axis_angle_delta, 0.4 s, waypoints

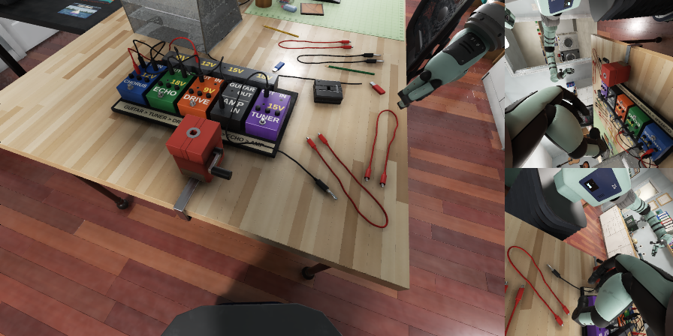R 495 -283 201, 15 13 -98, -49 87 4, 13, tips 14 21 90, 14 57 92, 6 36 63. L 499 418 301, 73 -23 -64, 30 96 0, 13, tips 14 -21 90, 14 -57 92, 5 -37 62. Base. Head -1 44. Camera 191 -2 473, 54 -2 -84, -2 -100 1

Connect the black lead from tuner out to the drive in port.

right position: -0.2 8.7 -6.2; rotation: -0.57 0.82 0.12 26.9; gripper: 1.4; thumb: 0.0 0.0 0.1; index: -0.1 0.0 0.0; middle: 0.0 0.0 0.0
left position: 0.0 0.0 0.0; rotation: -0.87 0.09 -0.49 0.1; gripper: 1.3; thumb: 0.0 0.1 0.0; index: 0.0 0.0 0.0; middle: 0.0 0.0 -0.1
base: 0.0 0.0 0.0
